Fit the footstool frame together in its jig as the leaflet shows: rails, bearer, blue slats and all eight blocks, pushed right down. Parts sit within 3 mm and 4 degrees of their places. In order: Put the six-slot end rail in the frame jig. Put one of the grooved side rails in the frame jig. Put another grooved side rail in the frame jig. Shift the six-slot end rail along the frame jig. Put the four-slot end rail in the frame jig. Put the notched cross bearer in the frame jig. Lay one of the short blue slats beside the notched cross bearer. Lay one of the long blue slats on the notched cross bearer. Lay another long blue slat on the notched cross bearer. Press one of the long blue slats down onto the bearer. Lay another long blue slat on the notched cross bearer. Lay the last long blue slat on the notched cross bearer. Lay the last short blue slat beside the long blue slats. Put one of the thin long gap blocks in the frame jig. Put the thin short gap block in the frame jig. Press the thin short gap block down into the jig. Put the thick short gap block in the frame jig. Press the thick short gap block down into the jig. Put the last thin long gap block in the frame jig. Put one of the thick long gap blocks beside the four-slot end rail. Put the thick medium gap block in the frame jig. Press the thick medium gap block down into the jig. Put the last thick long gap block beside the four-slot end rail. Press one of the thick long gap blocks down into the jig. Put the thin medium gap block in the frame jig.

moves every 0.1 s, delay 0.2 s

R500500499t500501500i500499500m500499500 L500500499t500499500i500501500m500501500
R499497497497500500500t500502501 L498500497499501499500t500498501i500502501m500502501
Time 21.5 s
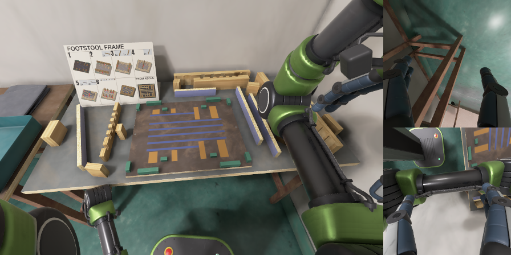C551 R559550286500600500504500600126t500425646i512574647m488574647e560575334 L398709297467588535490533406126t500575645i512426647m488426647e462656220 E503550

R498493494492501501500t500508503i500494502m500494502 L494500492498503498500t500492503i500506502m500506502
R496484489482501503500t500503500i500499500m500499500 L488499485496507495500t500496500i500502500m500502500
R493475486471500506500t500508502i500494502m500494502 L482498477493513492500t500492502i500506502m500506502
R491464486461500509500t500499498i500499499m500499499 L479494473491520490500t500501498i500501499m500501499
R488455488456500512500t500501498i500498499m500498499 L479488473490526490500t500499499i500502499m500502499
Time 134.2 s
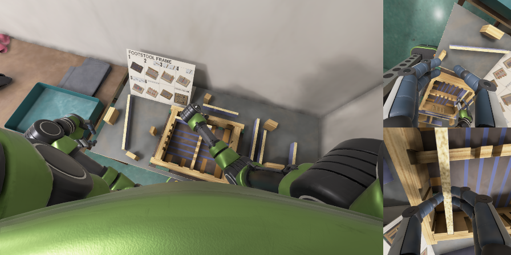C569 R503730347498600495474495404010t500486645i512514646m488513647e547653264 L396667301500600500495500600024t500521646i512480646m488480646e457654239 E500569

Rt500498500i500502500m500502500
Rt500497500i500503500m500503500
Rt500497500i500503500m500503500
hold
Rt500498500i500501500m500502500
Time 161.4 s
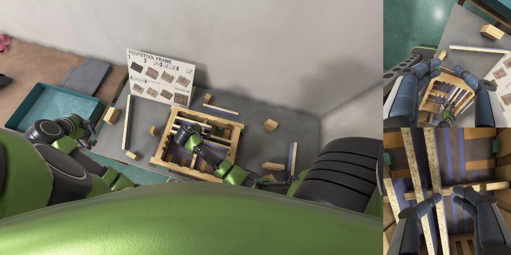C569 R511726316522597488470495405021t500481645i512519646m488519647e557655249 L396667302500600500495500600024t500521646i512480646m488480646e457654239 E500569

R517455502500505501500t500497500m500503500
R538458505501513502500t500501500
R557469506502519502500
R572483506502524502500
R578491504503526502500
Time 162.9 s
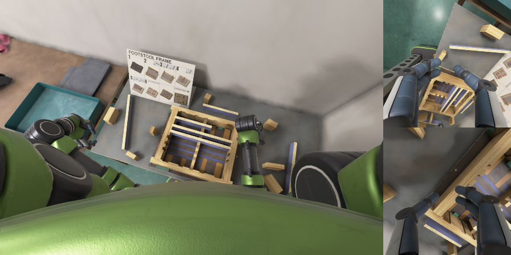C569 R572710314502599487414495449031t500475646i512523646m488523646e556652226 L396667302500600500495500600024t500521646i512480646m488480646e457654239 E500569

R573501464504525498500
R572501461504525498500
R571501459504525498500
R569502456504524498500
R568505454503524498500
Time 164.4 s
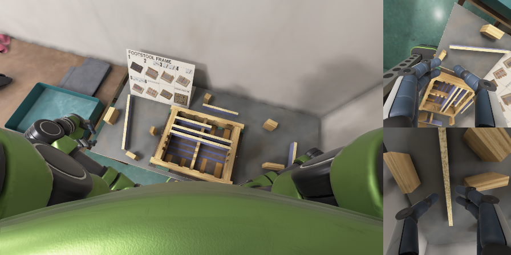C569 R642721275500600501405499530031t500475646i512523646m488523646e548654244 L396667302500600500495500600024t500521646i512480646m488480646e457654239 E500569

R500504500
R500510500
R500521500
R500531500
R499538500
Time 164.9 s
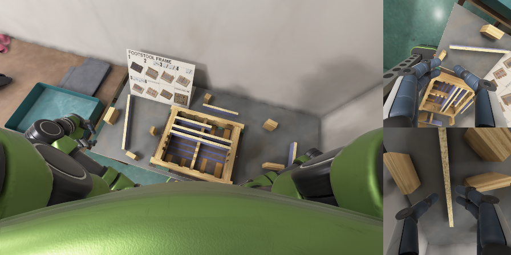C569 R642722275500600500405500531031t500475646i512523646m488523646e548654245 L396667302500600500495500600024t500521646i512480646m488480646e457654239 E500569

R499539499t500504500i500496500m500497500
R499533499t500505500m500496500
R500524499t500505500i500496500
R500514499t500505500i500496500m500496500
Rt500505500i500496500m500496500
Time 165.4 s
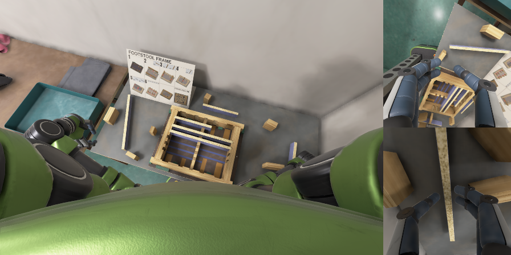C569 R642736275500600500405500531026t500478646i512521646m488521646e551655246 L396667302500600500495500600024t500521646i512480646m488480646e457654239 E500569

Rt500505500i500496500m500496500
Rt500505500i500496500m500496500
Rt500505500i500495500m500496500
Rt500504498i500497499m500498499
Rt500513494i500491496m500491497
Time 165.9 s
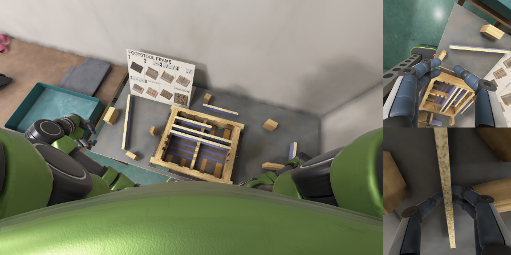C569 R642740275500600500405500531014t500485646i512516647m488516646e552655246 L396667302500600500495500600024t500521646i512480646m488480646e457654239 E500569

Rt500521489i500484493m500485494
Rt500523488i500482492m500482493
Ri500481492m500482492
Rt500521489
hold
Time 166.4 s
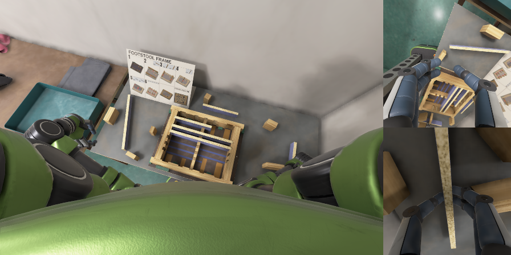C569 R642740275500600500405500531010t500488644i512515646m488515646e552655246 L396667302500600500495500600024t500521646i512480646m488480646e457654239 E500569

hold
R500491500
R500480500
R500460500
R499443500
R498431505500499500500
R493430513500496501500
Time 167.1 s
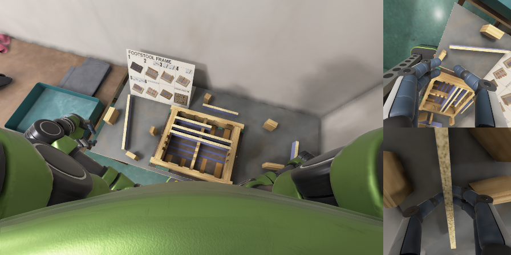C569 R642733275500600500405500531010t500488644i512515646m488515646e550655246 L396667302500600500495500600024t500521646i512480646m488480646e457654239 E500569

R484443532500490502500
R475460550500484503500
R465478562500480504500
R458488565500478505500
R451494564500478505500
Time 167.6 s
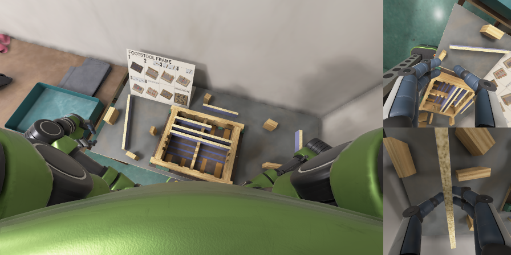C569 R637710286499600500402499520010t500488644i512515646m488515646e548654243 L396667302500600500495500600024t500521646i512480646m488480646e457654239 E500569

R447497561500477505500
R442498557500477505500
R438499553500477505500
R434499548500477505500
R431500544500477505500
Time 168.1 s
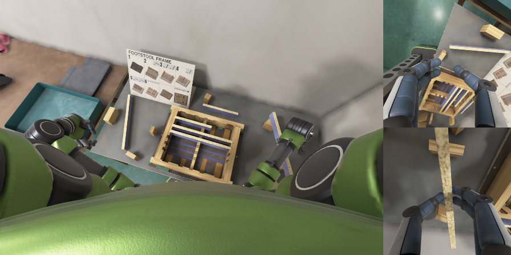C569 R617708310493600497401493489010t500488644i512515646m488515646e551654241 L396667302500600500495500600024t500521646i512480646m488480646e457654239 E500569

R428500538499476505500
R425500533499476505500
R423500526498476505500
R421500520498476505500
R419500513498476505500
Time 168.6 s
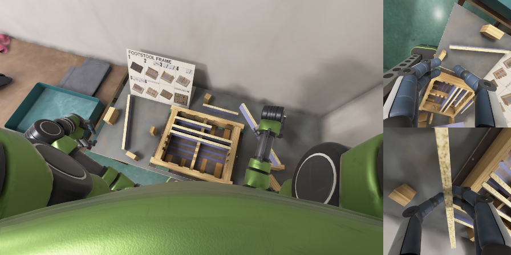C569 R589708326489599492410487459010t500488644i512515646m488515646e554654240 L396667302500600500495500600024t500521646i512480646m488480646e457654239 E500569

R418499508497476505500
R418499501497476505500
R418500496497476505500t500520490i500481491m500481492
R419500489497476504500
R420501483496476504500
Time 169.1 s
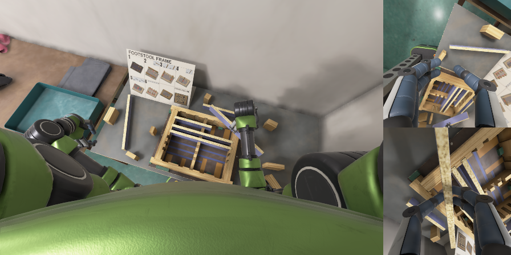C569 R557708330488598484429481433010t500488644i512515646m488515646e557654241 L396667302500600500495500600024t500521646i512480646m488480646e457654239 E500569

R422502476496476503500
R424504471495476503500
R429509466495476503500
R437514465496478503500
R455519472497484502500
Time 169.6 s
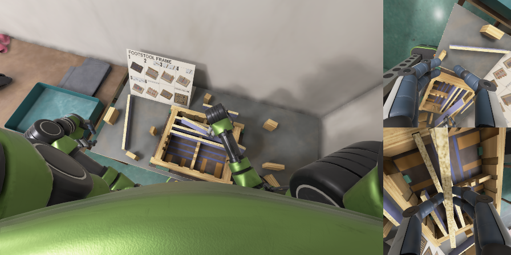C569 R526709322492597476455474414010t500488644i512515646m488515646e560655242 L396667302500600500495500600024t500521646i512480646m488480646e457654239 E500569

R472520482498490502500
R487516491
hold
hold
hold
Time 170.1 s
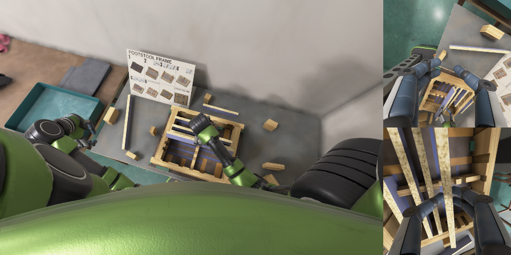C569 R512715313495595471472471409010t500488644i512515646m488515646e561655244 L396667302500600500495500600024t500521646i512480646m488480646e457654239 E500569

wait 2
R502503498500500501500
R502506498500501502500
R502509499
R501509499
hold
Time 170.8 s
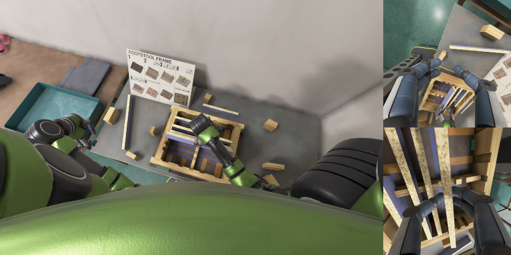C569 R512716313494595471472470409010t500488644i512515646m488515646e561655243 L396667302500600500495500600024t500521646i512480646m488480646e457654239 E500569

R500503500
R498501500
R497500501
R497502500500499501500
R499503499501499503500
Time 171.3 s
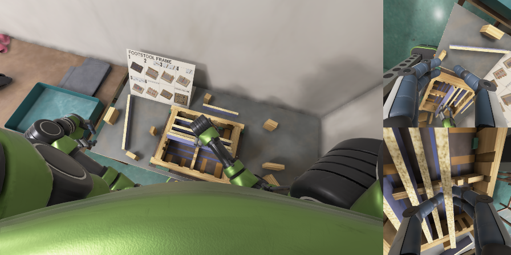C569 R512719313492595471472470409010t500488644i512515646m488515646e561655243 L396667302500600500495500600024t500521646i512480646m488480646e457654239 E500569

R501503499
R501502500
R502501502
R503501503501500500500t500519491i500480491m500481491
R502499500506500498500
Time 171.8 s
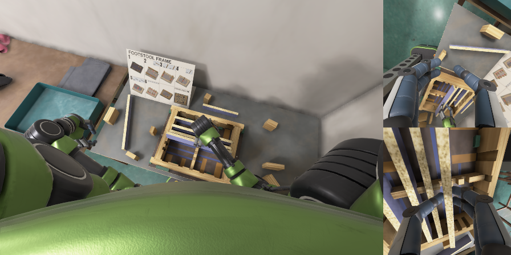C569 R511720313490595471473470409010t500488644i512515646m488515646e561655243 L396667302500600500495500600024t500521646i512480646m488480646e457654239 E500569

R500499495513500496500
R499500490518500494500
R498501488519500494500
R498500491515500496500
hold
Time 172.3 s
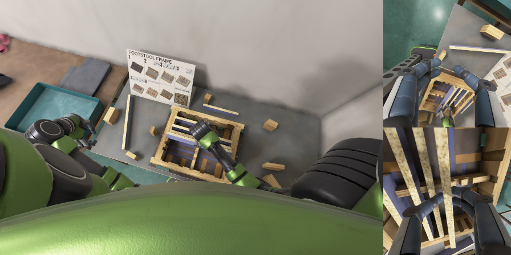C569 R512721313494598481472480406010t500487645i512514646m488514646e564654240 L396667302500600500495500600024t500521646i512480646m488480646e457654239 E500569

hold
hold
hold
hold
R500506498502500500500
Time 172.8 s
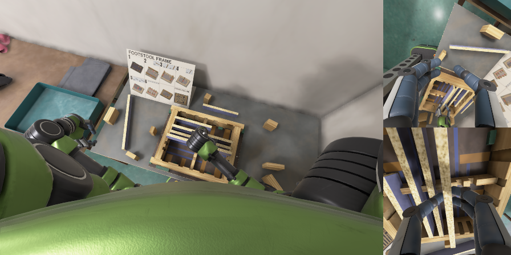C569 R511721311497600494472494404010t500487645i512514646m488514646e568653237 L396667302500600500495500600024t500521646i512480646m488480646e457654239 E500569

R500513497503500499500
R500515498503500499500
R500512499
R500506498
R500503497501500500500
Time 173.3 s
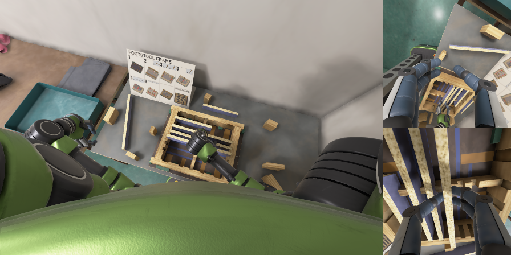C569 R511725311498600497472496404010t500487645i512514646m488514646e569653237 L396667302500600500495500600024t500521646i512480646m488480646e457654239 E500569

R500501497
R501503499
R501508499
R501514499
R500513499
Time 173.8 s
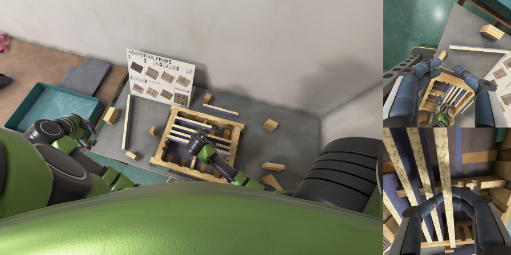C569 R511726311498600498472497404010t500487645i512514646m488514646e569653238 L396667302500600500495500600024t500521646i512480646m488480646e457654239 E500569

R500510499
R500506499
Rt500516493i500486494m500486494
Rt500505498i500495498m500495498
Rt500499500i500501500m500501500
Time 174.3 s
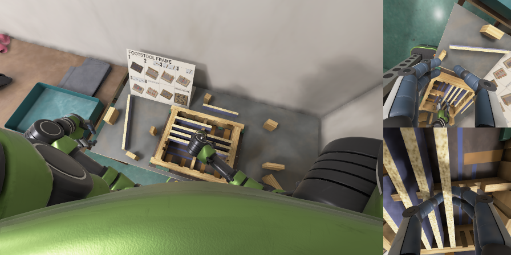C569 R511731311498600498472497404010t500487645i512514646m488514646e568654238 L396667302500600500495500600024t500521646i512480646m488480646e457654239 E500569

Rt500498500i500502500m500502500
Rt500497500i500503500m500503500
hold
hold
Rt500497501i500499500m500499500
Rt500497501i500499500m500499500
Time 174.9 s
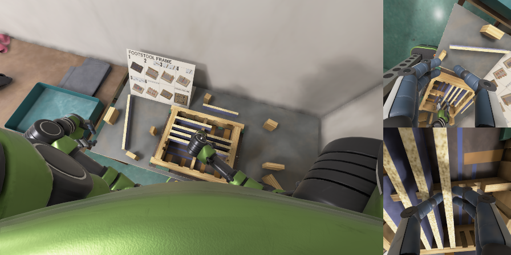C569 R511731311498600498472497404015t500485644i512517646m488518646e568654238 L396667302500600500495500600024t500521646i512480646m488480646e457654239 E500569

Rt500496501
hold
Rt500496501
Rt500496501
Rt500495501
hold
R501500500 L501497501500502500500t500503500i500497500m500497500
R501497500t500495502 L501493502500506500500
R501492500 L501490506500515500500i500497500m500497500
R501485501 L500491510500527500500i500498500
R501476501 L499495517501536501500
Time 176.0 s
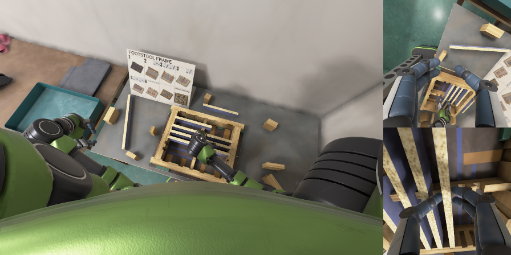C569 R511731311498600498472497404017t500483645i512517646m488517646e568654238 L396666302500600500499500600029t500524646i512478647m488478646e457654240 E500569

R500469500 L496499524503543502500
R501462499t500500499i500501500m500501500 L493501534507544504500
R502459498500501500500i500502501m500502501 L490502544511543506500
R506456498500502500500 L488503553514541508500
R510456498500503500500 L488504559515539510500
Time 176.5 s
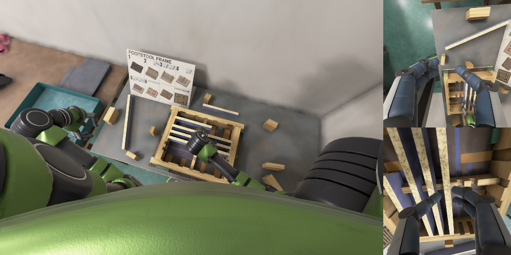C569 R511722311498600498472497404020t500479646i512517646m488517646e570653237 L395665309498600503542498591030t500524646i512477647m488477646e447655247 E500569

R514457498500504500500 L489505561515538513500
R518458498500506499500 L490507562514537515500
R522461498500507499500 L490508560513537518500
R526463497500509499500 L489510557511537521500
R530466497500510500500 L488510552510537525500
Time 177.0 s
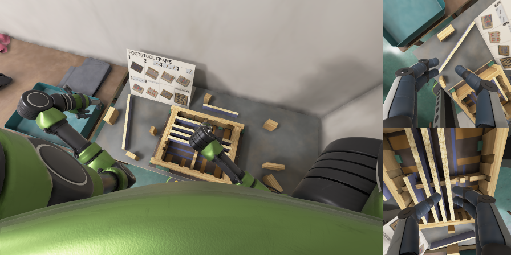C569 R515703311498600498467498406022t500480645i512518647m488519647e572653234 L389667335490596526587496550030t500524646i512477647m488477646e436654257 E500569

R533469496500511500500 L487511547508536528500
R536472496500512500500 L487510541505536530500
R538475495500512499500 L486510535503536531500
R539478496500513499500 L486509529500536531500
R539482496500513499500 L486509523497536531500
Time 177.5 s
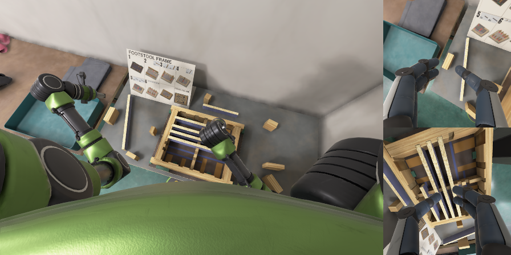C569 R528690310497600499454498411022t500480645i512518647m488519647e573651229 L383672355475586544596527503030t500524646i512477647m488477646e431651266 E500569

R535485496500512499500 L488508518495535530500
R531488496500510499500 L491507513494533527500
R524491497500508499500 L493505509493529523500
R518493498 L495504506493524519500
R511496498500504499500 L497502503494518514500
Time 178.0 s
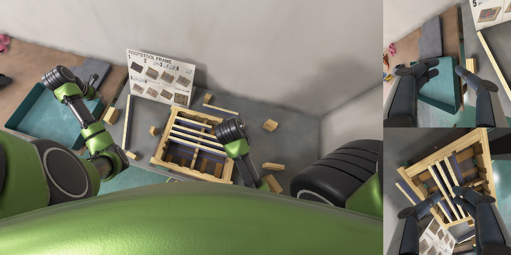C569 R542683309498600499440498420022t500480645i512518647m488519647e572650222 L378675364466576555569560459030t500524646i512477647m488477646e430650272 E500569

hold
R503499499500501500500 L500500500498505504500
L500500499
hold
hold
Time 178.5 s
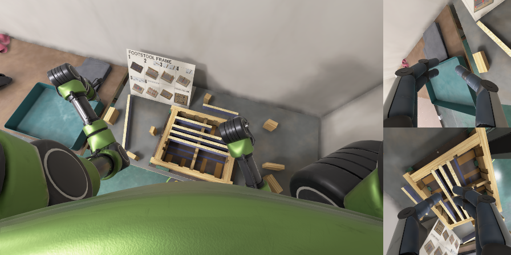C569 R545682309498600499436498423022t500480645i512518647m488519647e570650220 L376676366466575557549566443030t500524646i512477647m488477646e430649274 E500569

R503499498501501500500 L500501499498505504500
R506498498501502500500 L499502499495511508500
R512496498500504500500 L499504499492517512500
R517494498500506500500 L499504499489522514500
R525492497500508500500 L501506497486527515500
R531490496500510499500 L503507496482532516500
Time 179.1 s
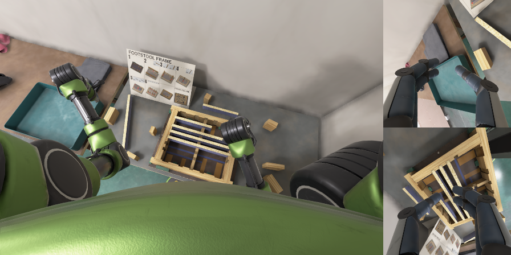C569 R546682308498600499436498424022t500480645i512518647m488519647e570649219 L376677366466575557542566438030t500524646i512477647m488477646e430649274 E500569

R537487496500512499500 L505508493480534516500
R540486495500513499500 L508509491477536515500
R542485495500514499500 L511509489476536513500
R542486495500514499500 L515510487474536511500
R542486496500514499500 L519510485474536508500
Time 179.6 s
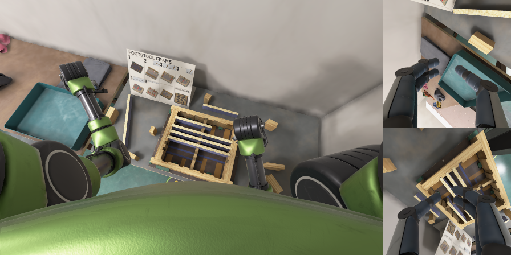C569 R559677308498600499425498434022t500480645i512518647m488519647e564649216 L377681364473582551494552415030t500524646i512477647m488477646e431648277 E500569

R542486496500514499500 L522511482473536506500
R543485496500514499500 L526511479473536503500
R543486495500514499500 L529512476473535500500
R543486495500514499500 L532515473474534496500
R543487495500515499500 L533519472475534494500
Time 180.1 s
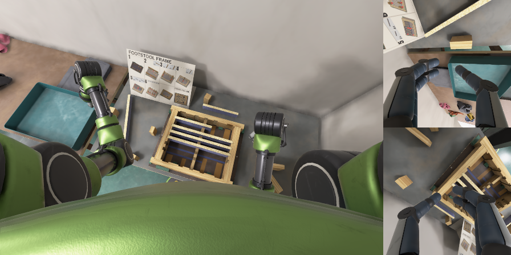C569 R575672307498600500414498449022t500480645i512518647m488519647e555650219 L385685358485594530446517417030t500524646i512477647m488477646e434649278 E500569

R543487496500515499500 L527524479480536494500
R543489495500515499500 L519530490486539496500
R542491495500514499500 L510539501492541498500
R540494495500513499500 L505549507496540499500
R534498496500511499500 L502557509499533500500
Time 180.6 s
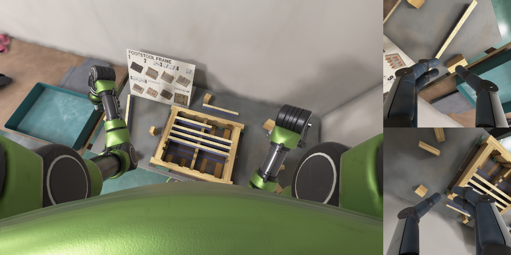C569 R590667306499600500406499466022t500480645i512518647m488519647e550653229 L395692349498600504416500446030t500524646i512477647m488477646e438650275 E500569

R527502497500509499500 L501560507501525500500
R518505498500506499500 L501553504501515500500
R511506498 L501540502502508500500
R505505499500502499500 L500524501
L500511500501501500500
